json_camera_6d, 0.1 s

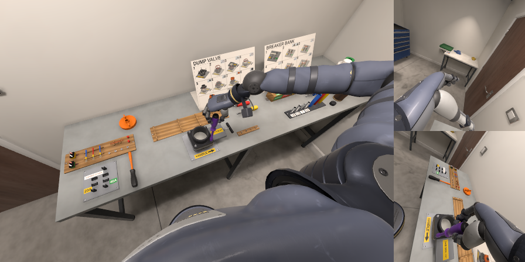R 75 -44 623, 2 53 85, -99 -13 10, 20, tips 14 28 124, 24 60 125, 5 66 124, -11 43 56, -22 42 51. L -506 -1 180, -65 -15 74, 63 -65 42, 96, tips 15 12 123, 21 -106 124, 4 -106 125, -13 -107 122, -28 -104 102. Base. Head -22 57. Camera 1614, 0 -54 -84
{"right": {"position": [0.075, -0.044, 0.623], "rotation": [-0.158, 0.836, -0.526, -0.987, -0.125, 0.097], "gripper": 0.020, "thumb": [0.014, 0.028, 0.124], "index": [0.024, 0.060, 0.125], "middle": [0.005, 0.066, 0.124], "ring": [-0.011, 0.043, 0.056], "little": [-0.022, 0.042, 0.051]}, "left": {"position": [-0.506, -0.001, 0.180], "rotation": [-0.419, -0.741, -0.524, 0.630, -0.653, 0.420], "gripper": 0.096, "thumb": [0.015, 0.012, 0.123], "index": [0.021, -0.106, 0.124], "middle": [0.004, -0.106, 0.125], "ring": [-0.013, -0.107, 0.122], "little": [-0.028, -0.104, 0.102]}, "base": [0.000, 0.000, 0.000], "head": [-0.390, 1.000]}

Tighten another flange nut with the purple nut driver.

{"right": {"position": [0.074, -0.041, 0.627], "rotation": [-0.432, 0.764, -0.479, -0.902, -0.356, 0.246], "gripper": 0.005, "thumb": [0.016, 0.053, 0.115], "index": [0.022, 0.050, 0.121], "middle": [0.005, 0.051, 0.119], "ring": [-0.011, 0.044, 0.056], "little": [-0.021, 0.041, 0.052]}, "left": {"position": [-0.506, -0.003, 0.182], "rotation": [-0.420, -0.742, -0.523, 0.630, -0.653, 0.421], "gripper": 0.096, "thumb": [0.015, 0.012, 0.123], "index": [0.021, -0.106, 0.124], "middle": [0.004, -0.106, 0.125], "ring": [-0.013, -0.107, 0.122], "little": [-0.028, -0.104, 0.102]}, "base": [0.000, 0.000, 0.000], "head": [-0.388, 0.998]}
